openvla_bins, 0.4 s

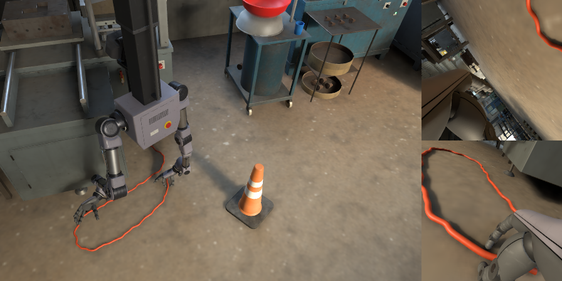R -315 329 2416, -4 86 51, -100 -3 -3, 65, tips 19 27 122, 22 67 125, 5 149 106, -20 142 101, -44 120 87. L -724 470 1922, 16 81 -56, 98 -20 -2, 96, tips 15 12 123, 26 -105 124, 5 -106 125, -16 -106 122, -40 -102 103. Base. Camera 2003, 4 -69 -72

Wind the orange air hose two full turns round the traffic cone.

128 128 128 128 128 128 111 128 146 125 127 122 128 128 128 128 128 128 128 128 128 128 128 128 128 128 128 128 255 128 128 128 128 128 128 128 128 128 128 128 128 128 128 128 128 128 128
